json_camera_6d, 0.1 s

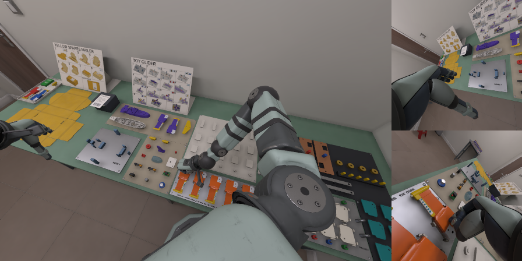R -56 207 728, -2 59 81, -96 -25 15, 0, tips 18 37 68, 15 36 103, 5 36 63, -8 34 56. L -425 36 417, 0 58 81, 52 69 -50, 81, tips 13 10 103, 18 -89 104, 3 -89 105, -11 -90 102. Base. Head -31 54. Camera 750, 0 -58 -81
{"right": {"position": [-0.056, 0.207, 0.728], "rotation": [-0.291, 0.770, -0.568, -0.957, -0.248, 0.153], "gripper": 0.000, "thumb": [0.018, 0.037, 0.068], "index": [0.015, 0.036, 0.103], "middle": [0.005, 0.036, 0.063], "ring": [-0.008, 0.034, 0.056]}, "left": {"position": [-0.425, 0.036, 0.417], "rotation": [0.853, -0.423, 0.304, 0.521, 0.693, -0.498], "gripper": 0.081, "thumb": [0.013, 0.010, 0.103], "index": [0.018, -0.089, 0.104], "middle": [0.003, -0.089, 0.105], "ring": [-0.011, -0.090, 0.102]}, "base": [0.000, 0.000, 0.000], "head": [-0.549, 0.948]}

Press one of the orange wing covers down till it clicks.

{"right": {"position": [-0.050, 0.216, 0.738], "rotation": [-0.288, 0.771, -0.567, -0.958, -0.237, 0.164], "gripper": 0.000, "thumb": [0.018, 0.037, 0.068], "index": [0.015, 0.039, 0.104], "middle": [0.005, 0.036, 0.062], "ring": [-0.008, 0.033, 0.056]}, "left": {"position": [-0.425, 0.035, 0.418], "rotation": [0.853, -0.423, 0.305, 0.521, 0.693, -0.498], "gripper": 0.081, "thumb": [0.013, 0.010, 0.103], "index": [0.018, -0.089, 0.104], "middle": [0.003, -0.089, 0.105], "ring": [-0.011, -0.090, 0.102]}, "base": [0.000, 0.000, 0.000], "head": [-0.548, 0.948]}
